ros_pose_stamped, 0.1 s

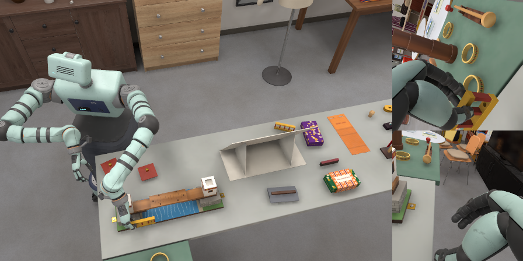R 496 88 138, 11 49 -87, 99 -14 5, 42, tips 13 12 104, 17 66 105, 3 67 105. L 710 348 152, -9 30 -95, -94 -34 -2, 8, tips 13 -29 103, 19 -49 105, 4 -50 104. Base. Camera 1240 662 1445, -63 -6 -78, -10 99 0
right_pose: {position: {x: 0.4958, y: 0.0880, z: 0.1383}, orientation: {x: -0.726, y: -0.637, z: -0.210, w: 0.153}}
right_gripper: {position: 0.0419}
right_thumb: {thumb_x: 0.0125, thumb_y: 0.0119, thumb_z: 0.1044}
right_index: {index_x: 0.0175, index_y: 0.0662, index_z: 0.1053}
right_middle: {middle_x: 0.0034, middle_y: 0.0666, middle_z: 0.1053}
left_pose: {position: {x: 0.7103, y: 0.3480, z: 0.1521}, orientation: {x: -0.810, y: 0.564, z: 0.126, w: 0.097}}
left_gripper: {position: 0.0081}
left_thumb: {thumb_x: 0.0134, thumb_y: -0.0287, thumb_z: 0.1035}
left_index: {index_x: 0.0193, index_y: -0.0492, index_z: 0.1051}
left_middle: {middle_x: 0.0044, middle_y: -0.0496, middle_z: 0.1041}
base: {forward: 0.0000, left: 0.0000, turn_left: 0.000}

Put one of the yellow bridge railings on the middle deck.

right_pose: {position: {x: 0.4958, y: 0.0880, z: 0.1383}, orientation: {x: -0.726, y: -0.637, z: -0.209, w: 0.152}}
right_gripper: {position: 0.0420}
right_thumb: {thumb_x: 0.0127, thumb_y: 0.0118, thumb_z: 0.1044}
right_index: {index_x: 0.0175, index_y: 0.0664, index_z: 0.1053}
right_middle: {middle_x: 0.0034, middle_y: 0.0672, middle_z: 0.1054}
left_pose: {position: {x: 0.6831, y: 0.3832, z: 0.1691}, orientation: {x: -0.809, y: 0.565, z: 0.124, w: 0.100}}
left_gripper: {position: 0.0000}
left_thumb: {thumb_x: 0.0141, thumb_y: -0.0432, thumb_z: 0.0979}
left_index: {index_x: 0.0182, index_y: -0.0409, index_z: 0.1022}
left_middle: {middle_x: 0.0038, middle_y: -0.0432, middle_z: 0.1008}
base: {forward: 0.0000, left: -0.0002, turn_left: 0.000}
